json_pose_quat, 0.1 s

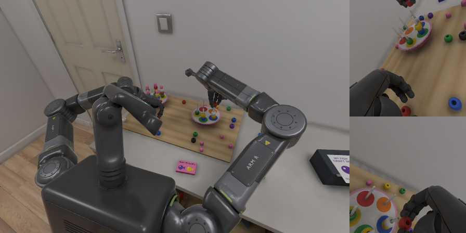R 650 -163 909, -1 0 -100, 93 -37 -1, 17, tips 15 30 124, 24 62 125, 6 63 125, -10 41 61, -21 41 55. L 569 121 837, 0 0 -100, -72 69 0, 29, tips 15 -24 124, 24 -68 125, 6 -69 125, -9 -40 65, -21 -39 60. Base. Camera -40 -248 1403, 71 30 -64, 34 -94 -7
{"right": {"position": [0.650, -0.163, 0.909], "rotation": [0.005, -0.827, -0.563, 0.005], "gripper": 0.017, "thumb": [0.015, 0.030, 0.124], "index": [0.024, 0.062, 0.125], "middle": [0.006, 0.063, 0.125], "ring": [-0.010, 0.041, 0.061], "little": [-0.021, 0.041, 0.055]}, "left": {"position": [0.569, 0.121, 0.837], "rotation": [0.002, -0.394, 0.919, -0.001], "gripper": 0.029, "thumb": [0.015, -0.024, 0.124], "index": [0.024, -0.068, 0.125], "middle": [0.006, -0.069, 0.125], "ring": [-0.009, -0.040, 0.065], "little": [-0.021, -0.039, 0.060]}, "base": [0.000, 0.000, 0.000]}

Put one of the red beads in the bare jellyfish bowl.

{"right": {"position": [0.695, -0.152, 0.914], "rotation": [0.002, -0.827, -0.562, 0.001], "gripper": 0.003, "thumb": [0.015, 0.034, 0.123], "index": [0.023, 0.060, 0.124], "middle": [0.006, 0.061, 0.124], "ring": [-0.010, 0.042, 0.060]}, "left": {"position": [0.562, 0.141, 0.816], "rotation": [0.001, -0.383, 0.924, 0.000], "thumb": [0.015, -0.025, 0.125], "middle": [0.006, -0.068, 0.125], "little": [-0.021, -0.039, 0.059]}}
